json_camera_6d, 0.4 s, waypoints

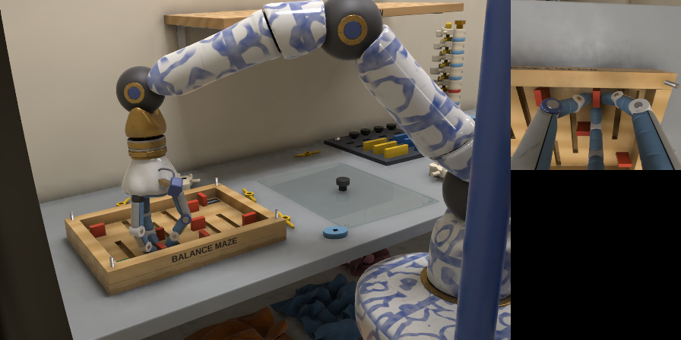R -159 121 902, 6 97 24, -100 8 -6, 17, tips 0 -17 147, 15 9 146, -12 7 146. Base. Camera 433, -3 -95 -32
{"arm": {"position": [-0.159, 0.121, 0.902], "rotation": [0.072, 0.236, -0.969, -0.995, 0.079, -0.055], "gripper": 0.017, "thumb": [0.000, -0.017, 0.147], "index": [0.015, 0.009, 0.146], "middle": [-0.012, 0.007, 0.146]}, "base": [0.000, 0.000, 0.000]}

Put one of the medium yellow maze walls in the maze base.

{"arm": {"position": [-0.153, 0.088, 0.899], "rotation": [0.055, 0.245, -0.968, -0.997, 0.074, -0.038], "gripper": 0.029, "thumb": [0.000, -0.025, 0.147], "index": [0.021, 0.012, 0.146], "middle": [-0.021, 0.012, 0.146]}, "base": [0.000, 0.000, 0.000]}
